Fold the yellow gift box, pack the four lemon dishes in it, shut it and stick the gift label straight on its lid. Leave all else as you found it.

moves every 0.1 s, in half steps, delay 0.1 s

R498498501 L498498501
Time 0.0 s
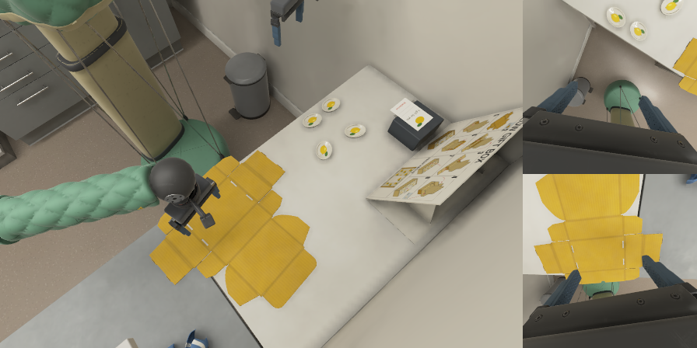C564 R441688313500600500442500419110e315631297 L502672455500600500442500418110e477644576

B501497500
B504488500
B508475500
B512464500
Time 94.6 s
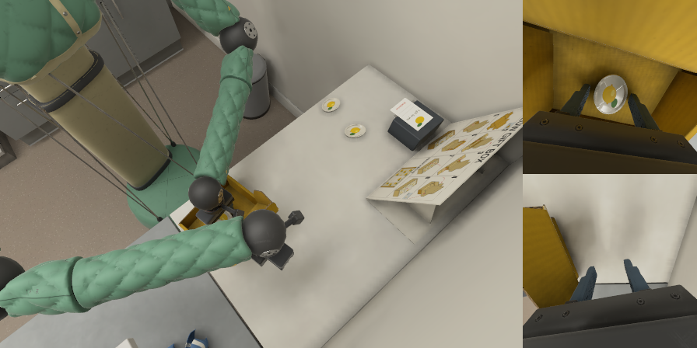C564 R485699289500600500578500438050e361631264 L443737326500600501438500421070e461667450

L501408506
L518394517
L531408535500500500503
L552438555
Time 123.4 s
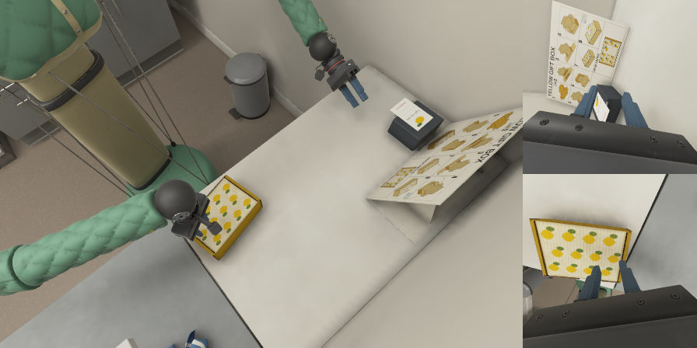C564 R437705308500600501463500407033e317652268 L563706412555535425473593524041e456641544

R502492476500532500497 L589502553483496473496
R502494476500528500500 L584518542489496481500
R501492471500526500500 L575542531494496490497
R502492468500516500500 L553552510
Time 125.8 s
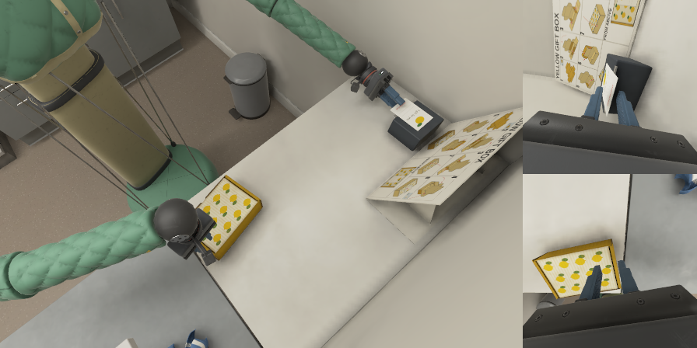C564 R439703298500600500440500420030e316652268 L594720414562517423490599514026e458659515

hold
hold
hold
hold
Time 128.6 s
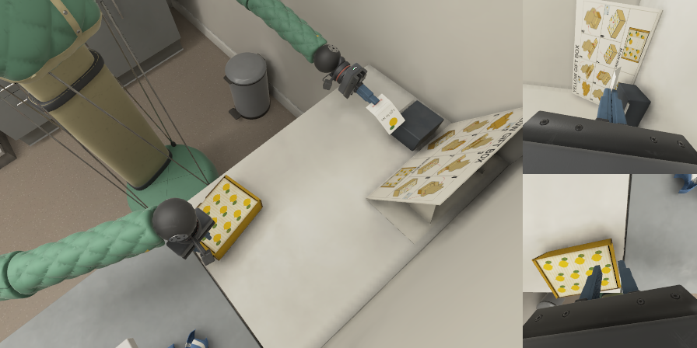C564 R439702298500600500440500420030e316652268 L566703404565518426488598513000e443662530

L402498443499496498500
L402498443499496498500
L402496443
L405494443500496500500
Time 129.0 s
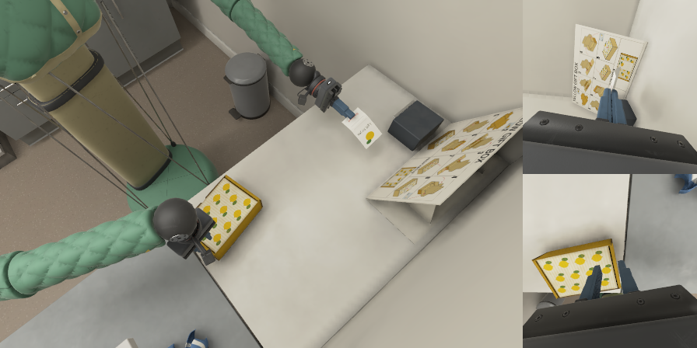C564 R439703298500600500440500420030e316652268 L546703392567517428489599513000e431670528

L402498443
L402498443500496500500
L402498443e444536462
L405498443499496498500e443536457
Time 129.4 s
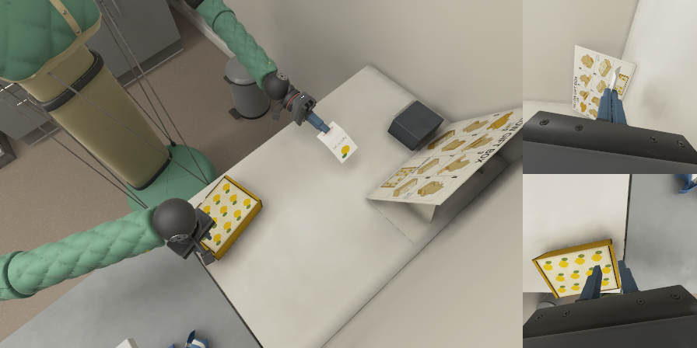C564 R439703298500600500440500420030e316652268 L526703380569518430488598513000e419677523

L402498443e439536453
L405498443500496500500e435536451
L402498443500496500500e431536448
L403498445
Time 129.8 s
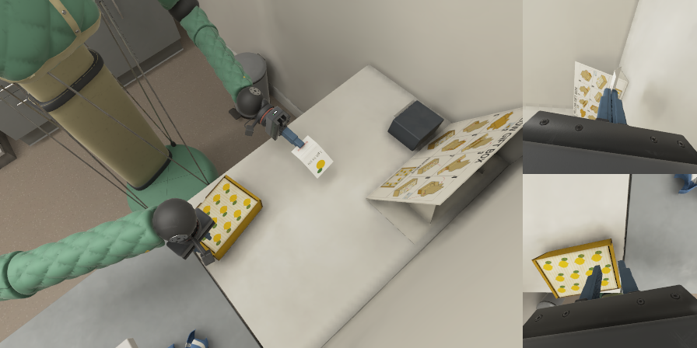C564 R439703298500600500440500420030e316652268 L504703366571518432488598513000e401686513

L406498445498496501500
L406498445
L404498446500496500500
L404498446499496498500
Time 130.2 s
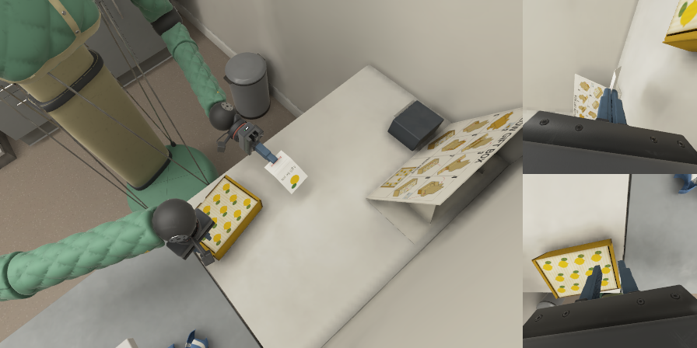C564 R439703297500600500440500420030e316652268 L486703356573518433487598512000e388691505

L406498445499496498500
L403498445500496500500
L404498446
L407498447500496500500
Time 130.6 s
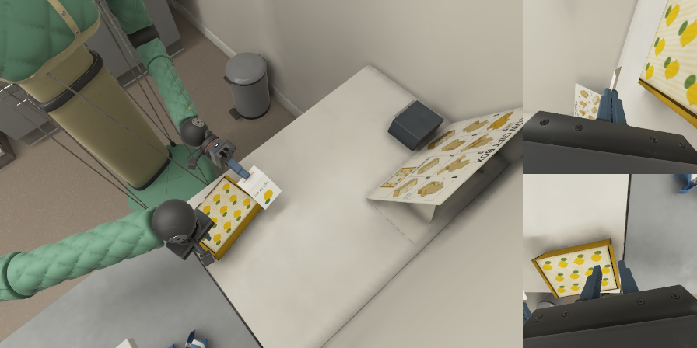C564 R439703297500600500440500420030e316652268 L463703342575517436487598512000e362694489

L407500447e414494436
L407498447500496500500e452496456
L408506449e491500473
L414518452498496501500e511504479
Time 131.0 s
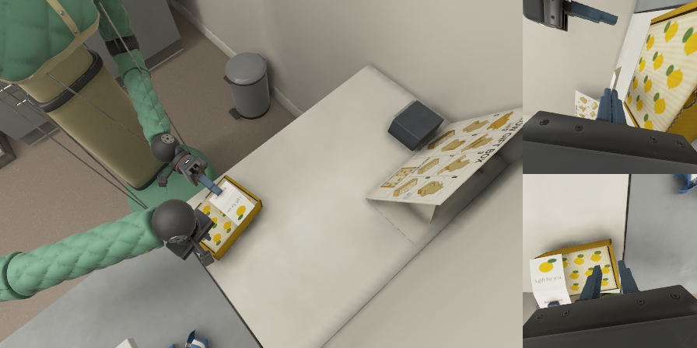C564 R439703297500600500440500420030e317652268 L443704330577518438487598512000e349693480

L433520463e523506484
L465512481e519506489
L492502498500500500500e510504494
hold
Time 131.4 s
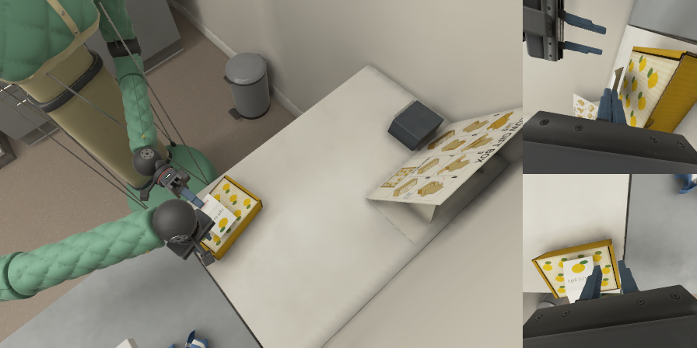C564 R439703297500600500440500420030e317653268 L435707325577517439486598511000e352693479

L499496503
L499498503
hold
L501500506
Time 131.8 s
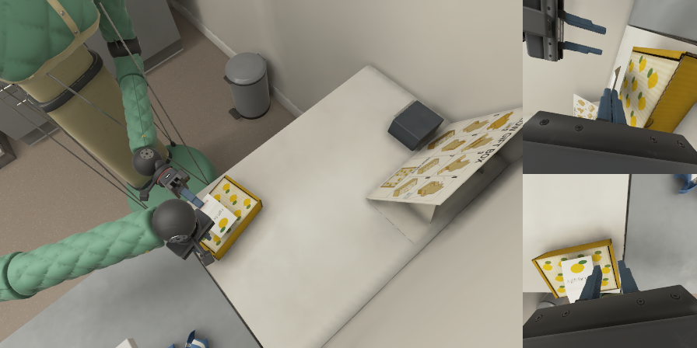C564 R439703297500600500440500420030e317653268 L435707325577517439486598511000e352693479

L500500507
hold
L499498503
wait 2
R517506527498502501500 L501508502
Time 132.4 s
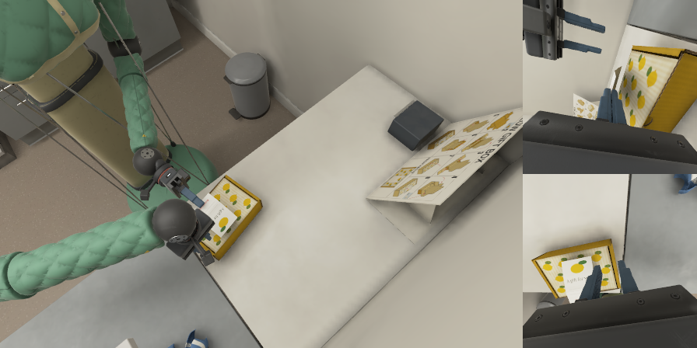C564 R439703297500600500440500420030e317653268 L435707326577517439486598511000e352693479

R535516554 L503518501
R544522569 L502524503
R544526565500502500500 L499522505
R534540552e539522530 L494522506
